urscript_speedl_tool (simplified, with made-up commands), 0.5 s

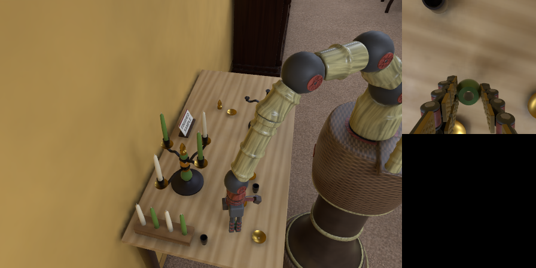R 74 1114 621, 0 100 0, -5 0 100, 31. Base. Camera 1177, -4 70 71, 100 5 0

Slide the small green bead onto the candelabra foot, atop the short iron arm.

speedl(in_tool([-0.076, 0.216, -0.076, 0.00, 0.00, 0.12]), a=5)
rq_move(255)
set_base([0.000, 0.000, 0.000])
